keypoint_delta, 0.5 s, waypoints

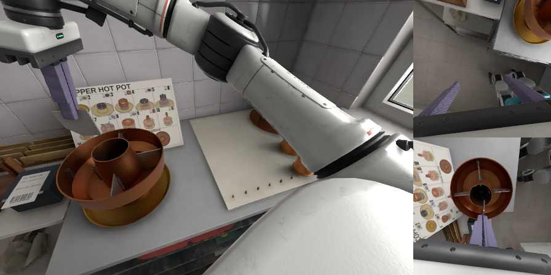R -298 181 303, -22 98 -1, 9 1 -100, 2. L -390 237 -68, 0 100 0, 77 0 64, 128. Base. Head -40 40. Camera 1366, 0 64 77, 100 0 0

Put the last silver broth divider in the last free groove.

R440564496494500487506500481 L500500500500500500500500500 B500500500
